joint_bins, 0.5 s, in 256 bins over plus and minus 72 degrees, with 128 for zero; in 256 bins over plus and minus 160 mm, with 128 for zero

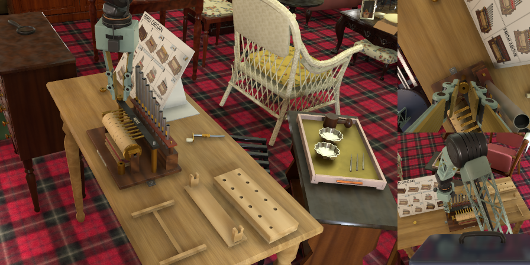R joints -14 40 110 -1 30 -41, 731 176 929, 0 -1 -100, 83 -56 0, 23. Torso joints 154. Camera 295 -1013 1648, 44 69 -57, 86 -50 7

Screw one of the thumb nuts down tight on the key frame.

128 128 127 129 129 205 27 128
